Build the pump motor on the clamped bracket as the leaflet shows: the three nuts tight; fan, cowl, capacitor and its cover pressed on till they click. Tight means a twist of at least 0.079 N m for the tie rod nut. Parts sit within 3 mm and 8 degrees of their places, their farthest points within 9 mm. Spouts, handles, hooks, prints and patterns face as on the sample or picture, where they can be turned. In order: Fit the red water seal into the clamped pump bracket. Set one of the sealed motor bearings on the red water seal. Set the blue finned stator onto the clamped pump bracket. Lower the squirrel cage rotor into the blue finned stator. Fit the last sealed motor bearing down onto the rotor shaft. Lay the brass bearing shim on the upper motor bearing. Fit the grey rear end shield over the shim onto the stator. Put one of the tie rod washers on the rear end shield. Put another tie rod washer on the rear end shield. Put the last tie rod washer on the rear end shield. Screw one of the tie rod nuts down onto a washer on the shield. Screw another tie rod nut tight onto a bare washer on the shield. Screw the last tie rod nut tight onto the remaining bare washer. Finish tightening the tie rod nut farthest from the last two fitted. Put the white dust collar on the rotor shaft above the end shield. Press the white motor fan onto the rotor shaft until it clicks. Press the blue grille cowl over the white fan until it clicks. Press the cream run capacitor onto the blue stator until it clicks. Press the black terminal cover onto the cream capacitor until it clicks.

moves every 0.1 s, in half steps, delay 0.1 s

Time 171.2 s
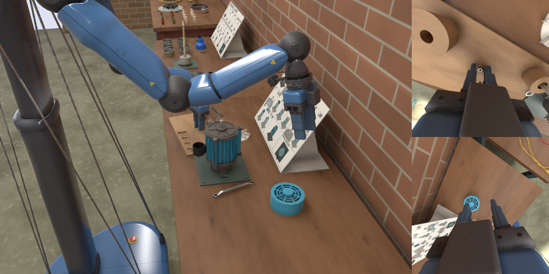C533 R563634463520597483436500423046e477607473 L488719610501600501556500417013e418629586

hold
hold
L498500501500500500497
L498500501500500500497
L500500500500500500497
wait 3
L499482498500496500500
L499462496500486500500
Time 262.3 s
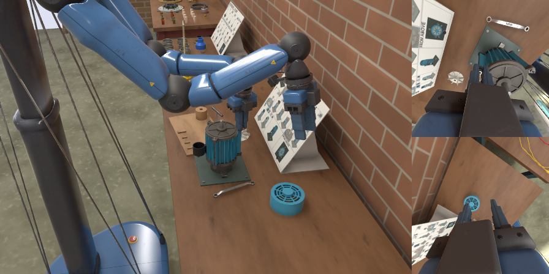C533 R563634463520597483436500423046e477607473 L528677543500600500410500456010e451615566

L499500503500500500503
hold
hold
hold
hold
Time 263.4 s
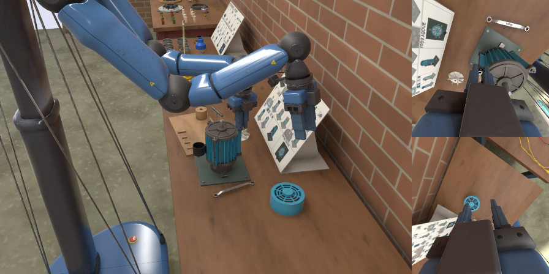C533 R563634463520597483436500423046e477607473 L528677543501600499410500457012e451615566

L483464517497478499500
L468470535492460496500
L451480552488444492500
L441492565487434488500
L435506571489428487500
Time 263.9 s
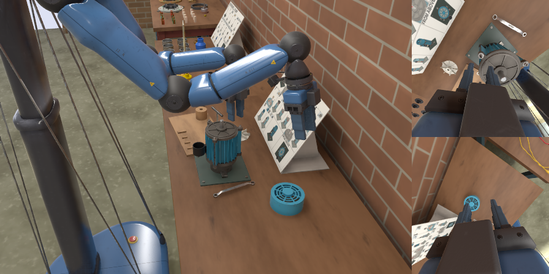C533 R563634463520597483436500423046e477607473 L521670550505600495426500433033e441621571

L434518569491426486500
L435532567494426483500
L441548560496432482500
L453566545498458490500
L467580532500484496500
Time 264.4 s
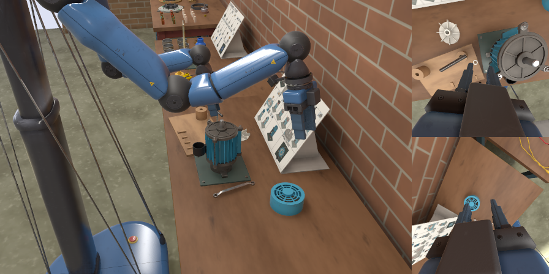C533 R563634464520597483436500423046e477607473 L503677569524597496486500401033e410630579

L483596517
L493602505
L503594497
L506580493
L504560494
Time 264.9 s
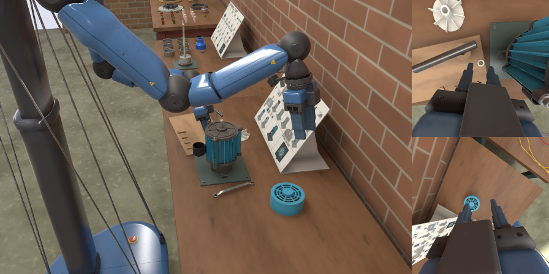C533 R563634463520597483436500423046e477607473 L499703573526596498493500400033e406630580

L500540496
L499518498
L500504500
hold
hold
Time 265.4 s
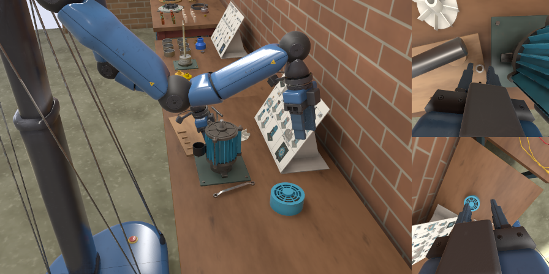C533 R563634463520597483436500423046e477607473 L500713572526596498493500400033e409630579

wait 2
L499512498501500502500
L497526499
L500526500
L500518500
L500510500498500501500
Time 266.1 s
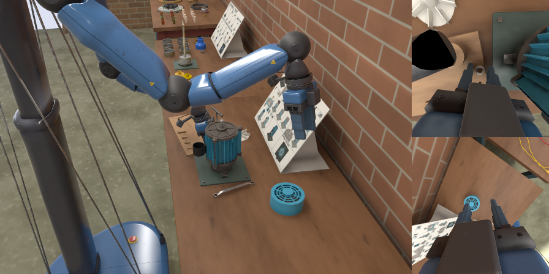C533 R563634463520597483436500423046e477607473 L500718572525597499493500400033e411630579

hold
hold
L498498501500500500486
hold
hold
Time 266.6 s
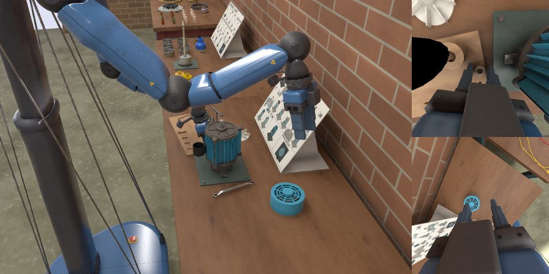C533 R563634463520597483436500423046e477607473 L500718572525597498493500400033e412630579

hold
hold
L499500498500500500496
hold
L500500500
hold
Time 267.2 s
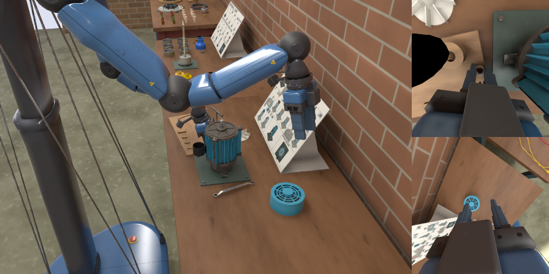C533 R563634463520597483436500423046e477607473 L500718572525597498493500400021e412630579

hold
L500482500
L496462500
L483442496500504500500
L469426490500510500500
L459418481500514500500
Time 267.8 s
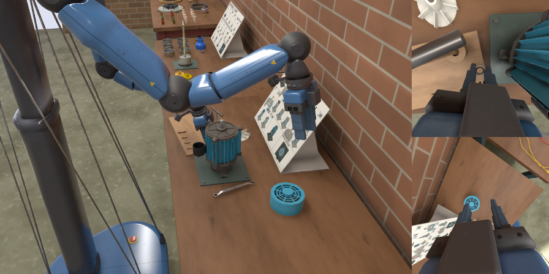C533 R563634463520597483436500423046e477607473 L497708571525597497490500400021e407630580

L458412473500516500500
L468410465500516500500
L482408458501516502500
L499410451501516502500
L515414448498516501500
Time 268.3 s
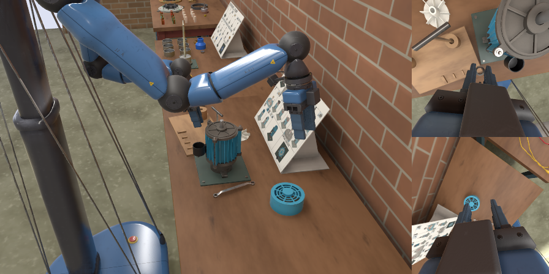C533 R563634463520597483436500423046e477607473 L489683562525597494476500403021e396630581

L530420444498516501500
L545426443501516502500
L557440447501510502500
L565454450498504501500
L562468460
